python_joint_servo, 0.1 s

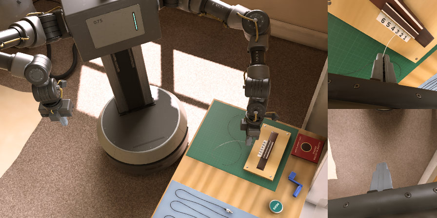R joints 137 42 -128 128 -67 24 -170, 420 -300 1035, 0 0 -100, 34 94 0, 0. L joints 91 41 -113 73 -54 10 13, 639 362 818, 18 -19 -97, 90 -36 24, 1. Torso joints 695. Camera 1334 -68 2315, -54 9 -84, 31 95 -10
right.servo_j([2.391, 0.726, -2.227, 2.240, -1.162, 0.424, -2.961])
right.gripper.move(0.000)
left.servo_j([1.587, 0.714, -1.971, 1.267, -0.938, 0.179, 0.227])
left.gripper.move(0.001)
torso.move(0.695)

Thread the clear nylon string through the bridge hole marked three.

left.servo_j([1.587, 0.712, -1.970, 1.273, -0.938, 0.164, 0.239])
left.gripper.move(0.005)
